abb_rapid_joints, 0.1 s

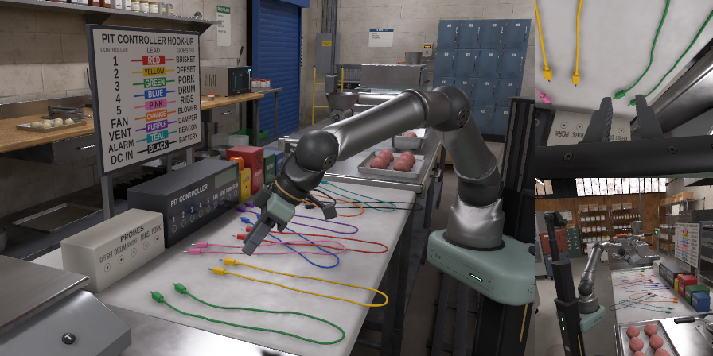R joints -27 46 -21 61 -10 50 44, 774 132 114, 49 -25 -84, 41 91 -4, 26. Torso joints 431. Camera 1083 930 478, -38 -89 -26, -92 39 1
MoveAbsJ [-27.1,46.4,-20.6,60.8,-9.7,49.9,44.0], vmax, fine, tool0;
g_MoveTo 26.5;
Set_torso [430.5];

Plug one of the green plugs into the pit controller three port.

MoveAbsJ [-25.5,54.2,-22.8,52.3,-10.3,48.0,48.2], vmax, fine, tool0;
